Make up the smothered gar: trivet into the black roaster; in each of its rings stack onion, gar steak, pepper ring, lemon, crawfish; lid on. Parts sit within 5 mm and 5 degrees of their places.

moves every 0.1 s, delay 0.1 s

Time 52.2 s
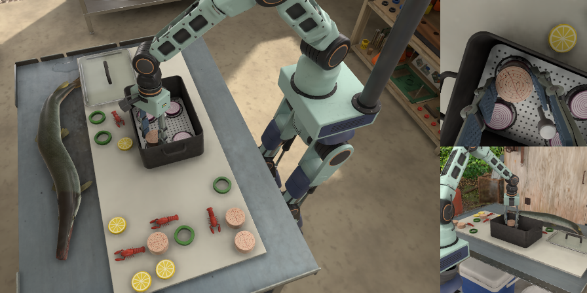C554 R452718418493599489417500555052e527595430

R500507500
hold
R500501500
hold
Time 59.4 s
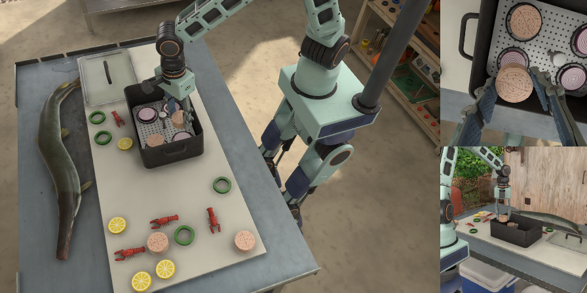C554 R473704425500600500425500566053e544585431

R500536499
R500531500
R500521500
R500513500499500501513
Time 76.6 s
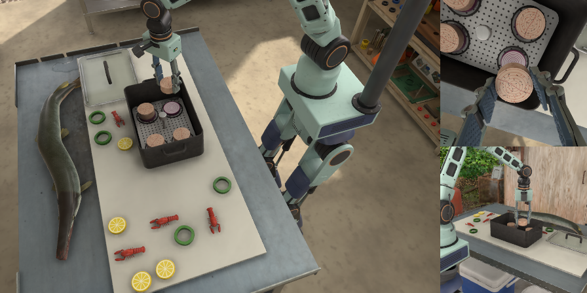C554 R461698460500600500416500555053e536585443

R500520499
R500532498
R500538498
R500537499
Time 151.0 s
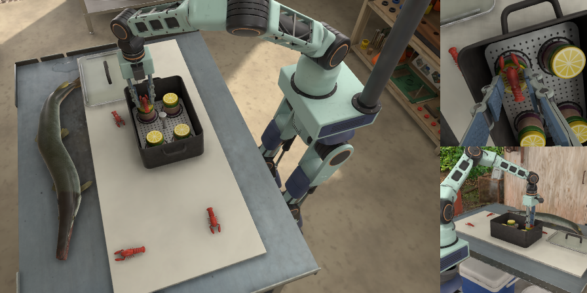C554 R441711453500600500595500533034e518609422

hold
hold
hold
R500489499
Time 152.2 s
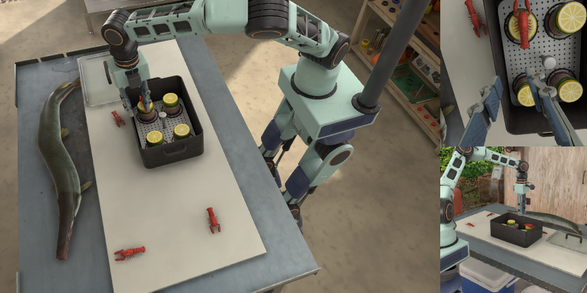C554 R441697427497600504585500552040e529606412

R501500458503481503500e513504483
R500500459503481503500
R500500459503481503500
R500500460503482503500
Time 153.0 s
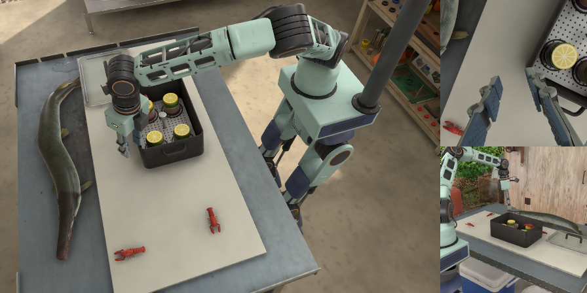C554 R442698391484598508543500590040e538609401

R500511459501481504500
R500513458501481505500e507511487
R500512458500482505500e506511487
R501512458500481505500
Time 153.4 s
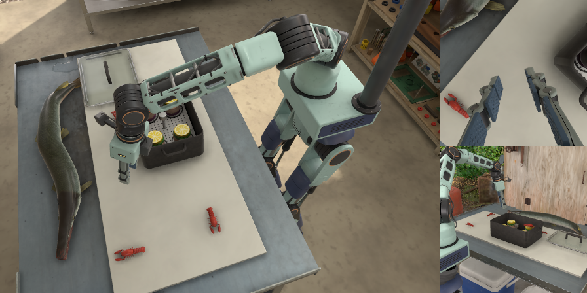C554 R442703373476597504516500599040e540613396

R500512459500481505500
R501514456500481504500
R500514454499482504500
R500515451498484504500
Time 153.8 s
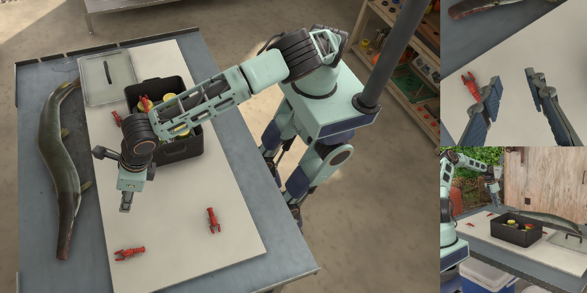C554 R442708354470595497488499599040e540619392

R501515450498487503500
R501513456499492502500
R500509469
R500505484
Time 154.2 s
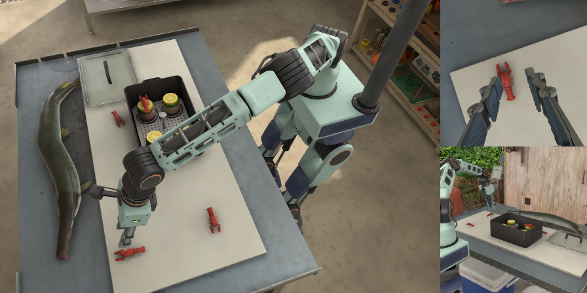C554 R443714334467594491472500596040e537630389

hold
hold
R500499500
R500501500500499500500
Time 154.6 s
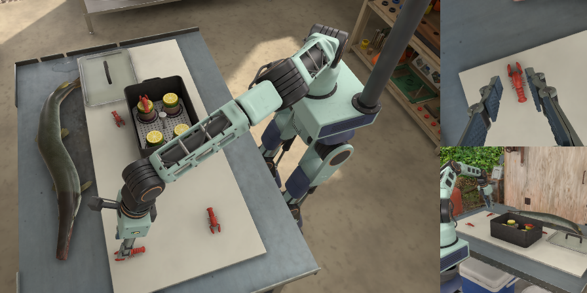C554 R443715332467594490472500596040e536631388

R500509500
R499518501
R499524501
R500525501
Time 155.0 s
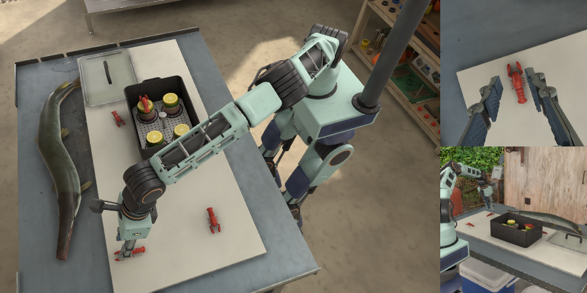C554 R443720332467594490472500596040e536634388

R501520500
R500513500500500500479
R500506500
R500503500
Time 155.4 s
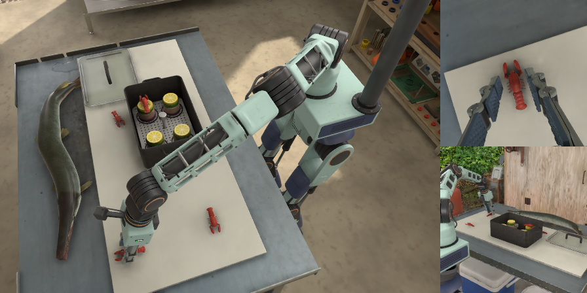C554 R443728332467594490472500596034e535637387

hold
R500500500500500500497
hold
hold
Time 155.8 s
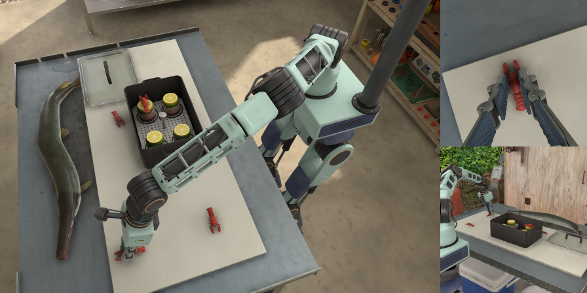C554 R443728332467594490472500596019e535637387

R501490502500500500496e505495499
R501479507500500500509
R504470520500502500500
R505469535500504500500
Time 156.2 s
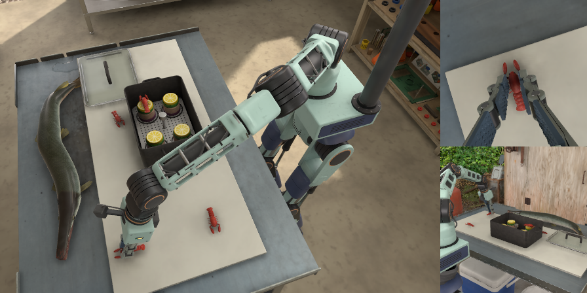C554 R443722334467594490472500596019e538630388

R507472545500508500500
R507477550500512499500
R507481550501515499500
R507482549501518499500
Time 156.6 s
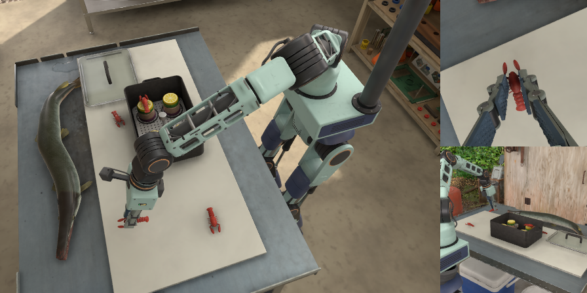C554 R446711354466594494485501599019e546613393

R506482547501520500500e517485503
R506483545501520500500
R506483545501520499500
R506483545501520499500
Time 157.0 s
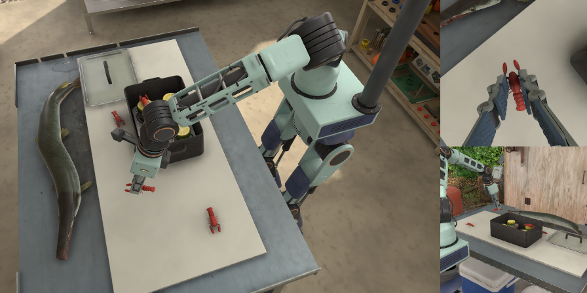C554 R449703374466594503513501599019e553606396

R506484546501520500500
R507486545501519500500
R506489545501519500500
R506494546501519499500e503498500
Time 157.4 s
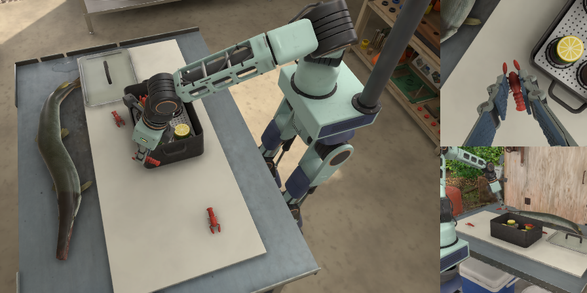C554 R452696394468594513541501591019e556601399

R506498545501519499500e501501499
R506500544500519500500e499501500
R507501545500520500500
R507501545501519500500
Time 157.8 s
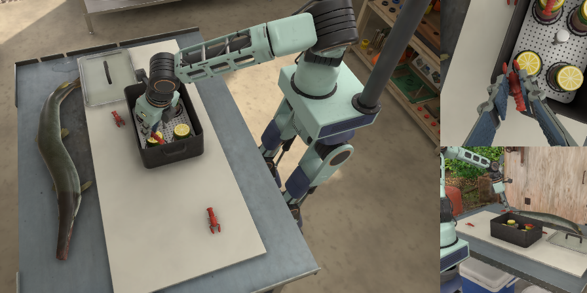C554 R454696413474594521565501576019e556601399

R507502546501519500500
R506503546501519500500
R507503546500519499500
R507503548500519499500
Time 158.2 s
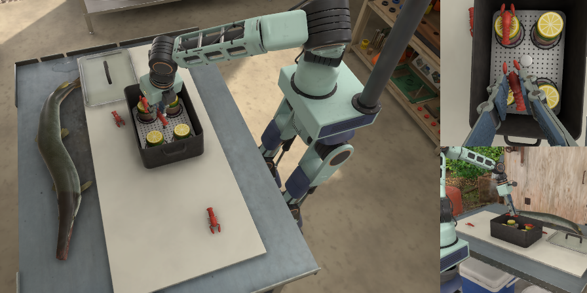C554 R457696433481594528584500554019e552602400

R508503551500516500500
R508503552501512500500e486500507
R506502543501507500500e488499507
R504502531e491497508
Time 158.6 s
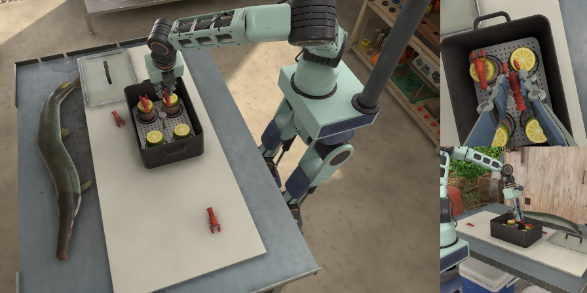C554 R461698455488594532594500535019e546601404

R502501517e496498505
hold
hold
R500500499
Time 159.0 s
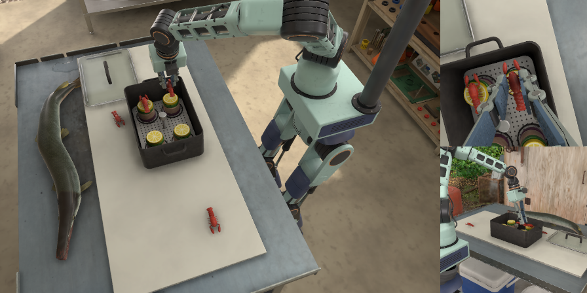C554 R461698461489594532594500534019e545601405

R500501500
R500508499500501500500
R500516499
R500520499
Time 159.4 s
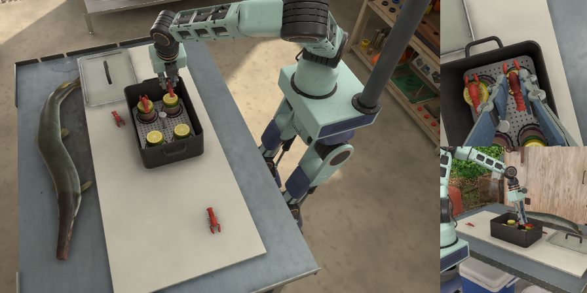C554 R462700461489594532594500533019e543602404

R501520499
R500516500
R500511500499500500515
R500506500
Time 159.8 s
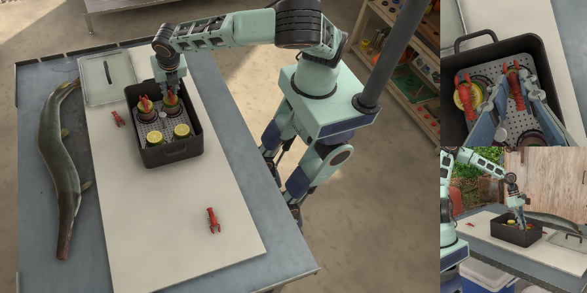C554 R462708461489594533594500533019e541604404

hold
hold
hold
R500500500
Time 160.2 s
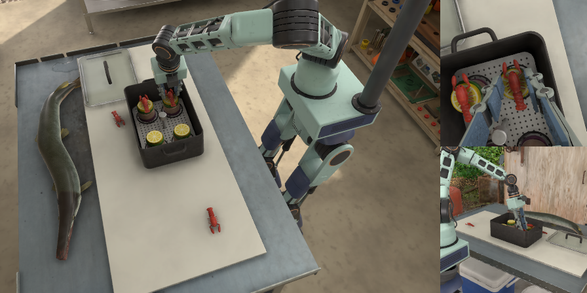C554 R462709461489594532594500533035e540604404

hold
hold
R500491500
R499480500
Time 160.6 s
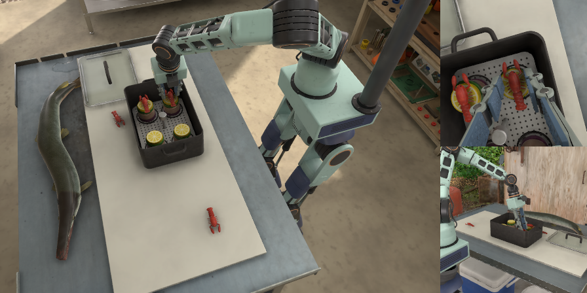C554 R462709461489594532594500533035e541604404

R495468499
R489460498
R476464496497498499500e491496511
R462474493494495497500
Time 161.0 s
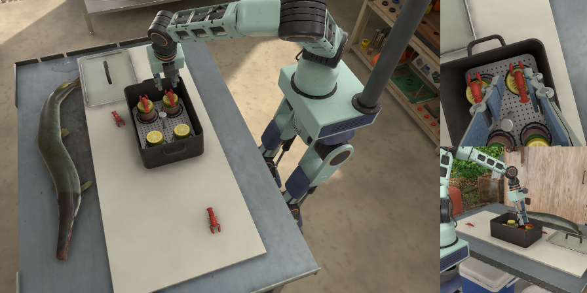C554 R458694460489594531594500533035e542600407

R453483492491493496500
R451489491488492495500
R450493491488492495500
R450498490488492495500
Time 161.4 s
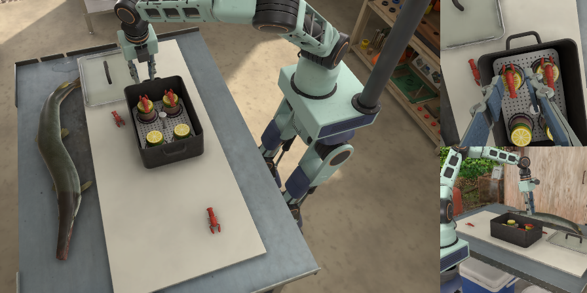C554 R439687456493598516590499543035e523605420

R454510490489492496500
R459522492491493496500
R468535494493495498500
R477543495496497500500e477532511
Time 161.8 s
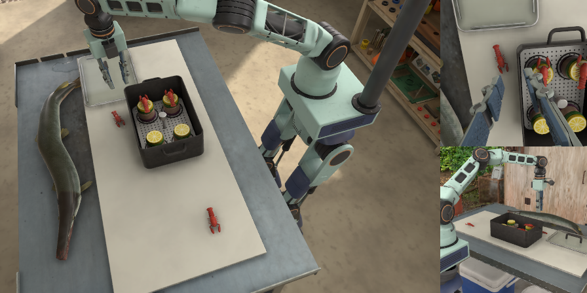C554 R420693453500600503585499552035e505619434

R485538496e485526503
R491528497499500501500e490518500
R496515499e496507500
R499506500
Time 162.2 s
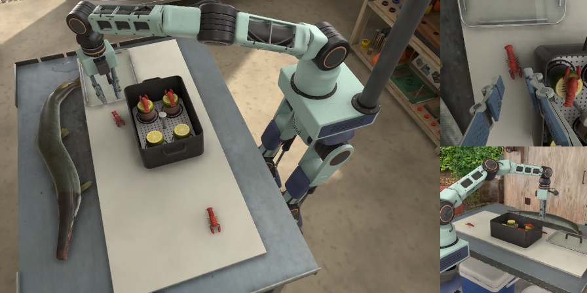C554 R414707451500600500585500553035e500628435

hold
hold
hold
hold
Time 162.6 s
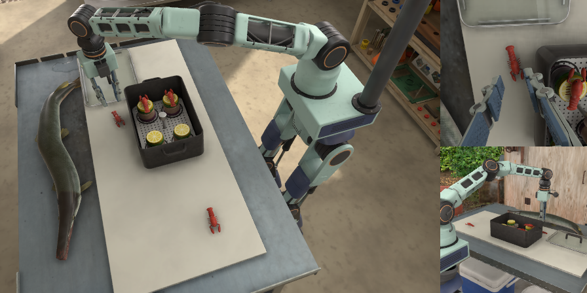C554 R414708451500600500585500553035e501628435

R500514500501500498495
R501529501503500496500
R501542501503499496500
R500543500
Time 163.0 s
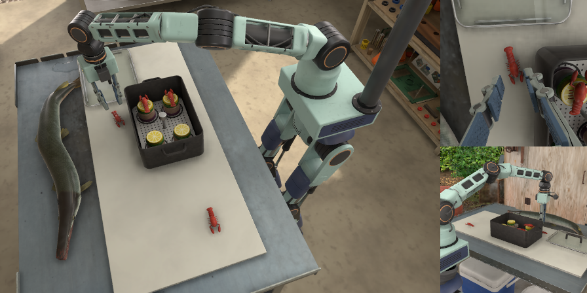C554 R415716452504600502584496554035e498635435

R500534500500500500500
R500521500
R499510500
R498503499
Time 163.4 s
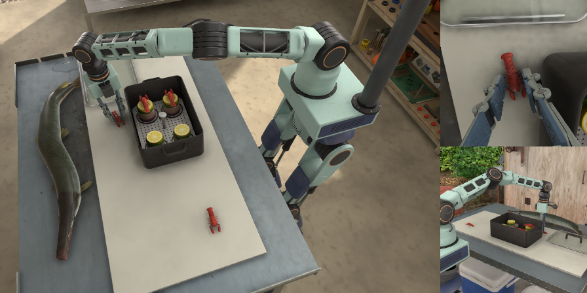C554 R415729452505600503584495554030e496640435

R497500498
R497499498
R499500499499500501500
R501500501498500502500
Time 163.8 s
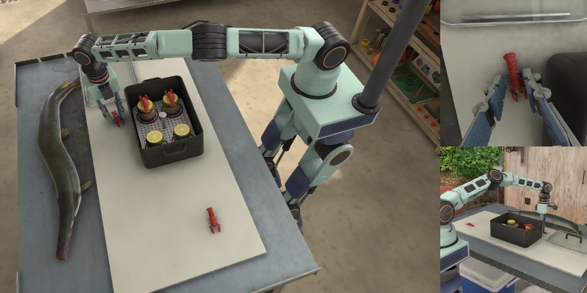C554 R414729451504600503584495554030e496640436

R502500501498500503500
R502499501499500503500
hold
hold
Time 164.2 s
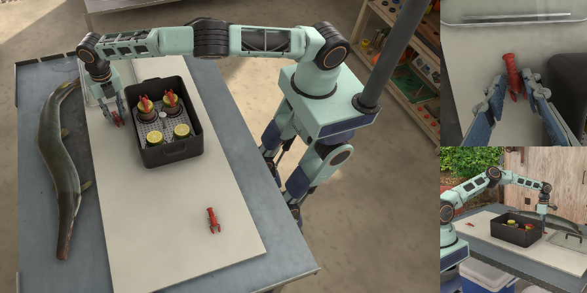C554 R414729451500600500584500554030e498636434

hold
R500500500500500500491
hold
R500501500
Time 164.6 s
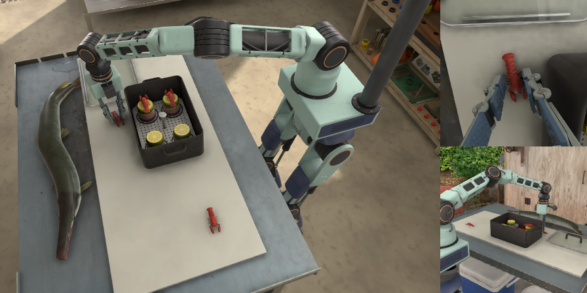C554 R414729451500600500584500554026e498636434

hold
hold
hold
hold
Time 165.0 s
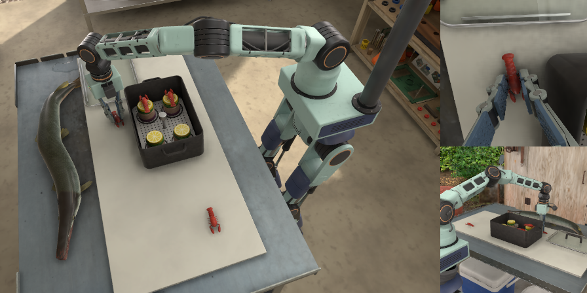C554 R414729451500600500584500554022e498636434

R500490500
R501477499e504490498
R502460498e508482497
R505451496499499500500e509477498
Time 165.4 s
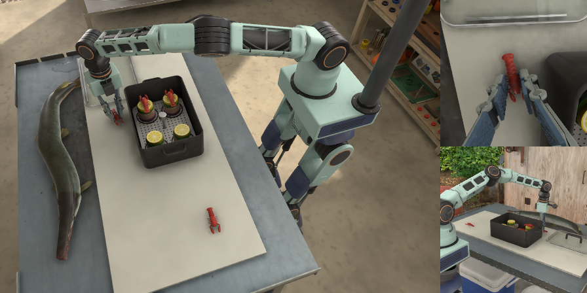C554 R415723451500600500584500554022e499632433

R508447494499495500500
R511451492500490500500
R512463490501486500500
R512477491500483499500
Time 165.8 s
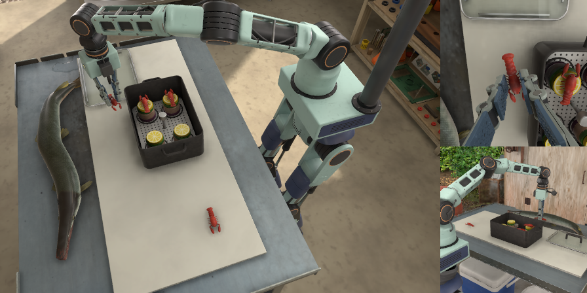C554 R418701448499600500578501562022e506620431

R509489492500481499500
R508495494500481499500
R508498493500481500500
R507500494500481500500
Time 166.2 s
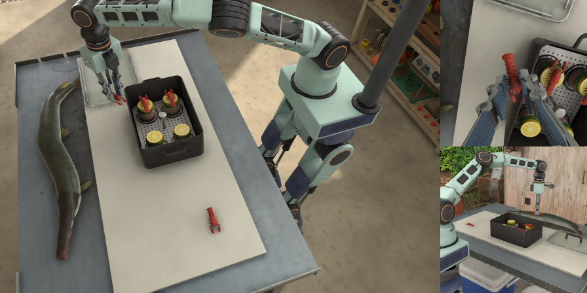C554 R422696445500600500558500581022e509615430

R507500494500481499500
R507501495500481499500
R507500494500481500500
R507499494500481500500e508494495
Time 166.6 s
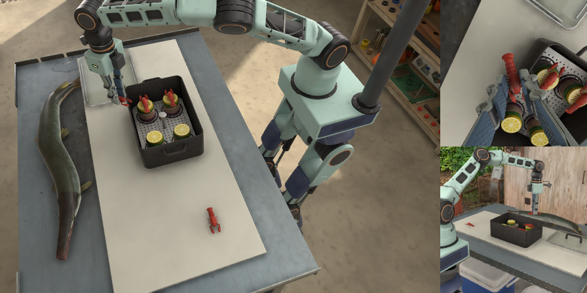C554 R425696442500600500532500595022e512612429

R507500493500481500500
R507501494500481500500
R507500495500481500500
R508500495500481500500
